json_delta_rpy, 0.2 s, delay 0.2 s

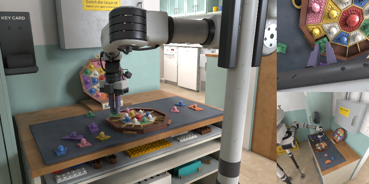R 602 334 62, 0 0 -100, -72 -69 1, 15. Base. Camera -309 513 365, 93 -29 -24, -30 -95 -3

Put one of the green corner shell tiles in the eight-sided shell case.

{"arm": {"position": {"x": 0.7, "y": -0.5, "z": -1.3}, "grip": 0.00}}
